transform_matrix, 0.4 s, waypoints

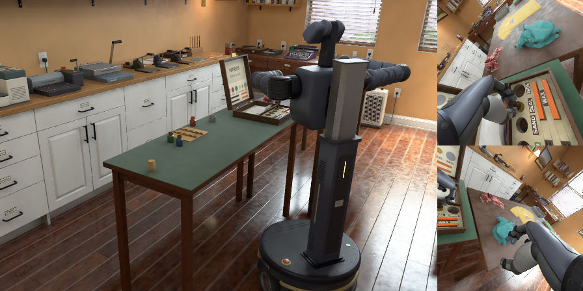R 520 -399 983, 17 -3 -98, 97 -16 18, 39, tips 15 20 124, 24 74 126, 7 74 125, -10 40 66, -21 39 59. L 670 -152 853, 0 0 -100, -82 57 0, 13, tips 14 -31 124, 24 -59 126, 6 -59 125, -10 -43 56, -22 -42 51. Base. Camera -1413 1160 1510, 85 -37 -37, -39 -92 3
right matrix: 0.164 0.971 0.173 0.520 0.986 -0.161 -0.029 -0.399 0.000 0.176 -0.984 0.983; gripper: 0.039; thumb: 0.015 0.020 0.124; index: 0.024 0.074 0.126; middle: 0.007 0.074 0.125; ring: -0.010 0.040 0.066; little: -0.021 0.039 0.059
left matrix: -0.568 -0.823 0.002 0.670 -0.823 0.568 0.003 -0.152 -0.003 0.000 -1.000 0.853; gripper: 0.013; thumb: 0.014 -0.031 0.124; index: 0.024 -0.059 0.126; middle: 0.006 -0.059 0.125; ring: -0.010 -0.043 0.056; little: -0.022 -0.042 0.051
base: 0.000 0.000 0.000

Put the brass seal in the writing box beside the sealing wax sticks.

right matrix: 0.164 0.971 0.174 0.520 0.986 -0.161 -0.029 -0.399 -0.001 0.176 -0.984 0.983; middle: 0.006 0.074 0.125; little: -0.022 0.039 0.059
left matrix: -0.569 -0.822 0.003 0.669 -0.822 0.569 0.003 -0.152 -0.004 -0.001 -1.000 0.842; gripper: 0.000; thumb: 0.017 -0.045 0.120; index: 0.021 -0.047 0.122; middle: 0.006 -0.056 0.124; little: -0.021 -0.041 0.051
base: 0.000 0.000 -0.001
